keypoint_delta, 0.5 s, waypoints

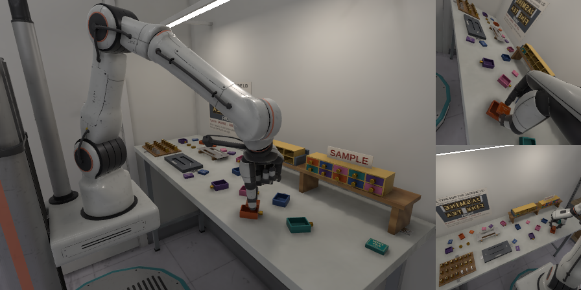R 90 350 640, 1 100 1, 25 -1 97, 14, tips 22 40 177, 22 88 178, 10 64 90, -14 60 81, -31 59 73. Base. Camera 405, -1 28 96, 100 4 0

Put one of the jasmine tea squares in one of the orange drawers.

R491508504504501512497501486t500509498i501494499m500500500r500500500l501500500 B500500500
